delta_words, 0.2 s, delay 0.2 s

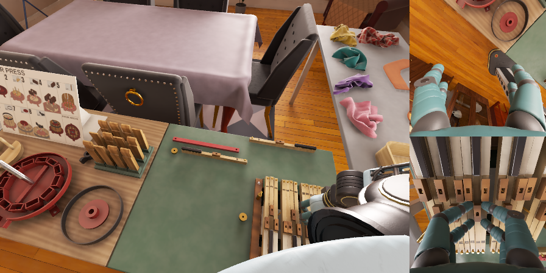R 340 664 188, -2 100 -1, -98 -1 22, 13, tips 19 -15 130, 19 14 130, -19 13 130, -19 -14 130. L -489 358 19, 0 100 0, 91 0 41, 112, tips 19 66 131, 19 -66 131, -19 -66 131, -19 66 131. Base. Camera 729, 0 79 61, 100 0 0

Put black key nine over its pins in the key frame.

R left 15 up 30 away 13 cw 2 open 2t500499500i500502500m500504501r500498501 L right 0 B500500500
